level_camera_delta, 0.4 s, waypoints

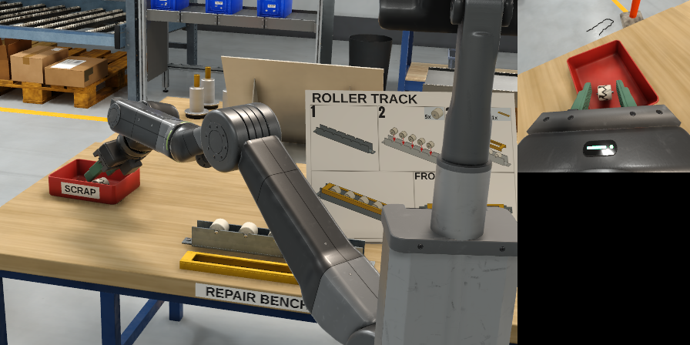R -322 619 1733, -60 66 46, 61 0 79, 46. Base. Camera 1520, 1 33 94, 100 -3 0

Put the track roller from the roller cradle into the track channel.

R533433473500499500500 B500500500
